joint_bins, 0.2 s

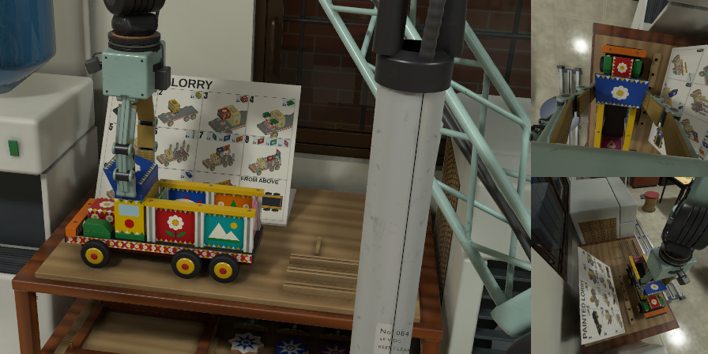R joints -45 45 78 0 57 135, 670 651 182, 0 1 -100, 100 0 0, 111. Torso joints 154. Camera -606 243 756, 91 12 -40, 15 -99 4

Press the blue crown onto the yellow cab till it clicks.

128 127 128 128 129 128 171 128
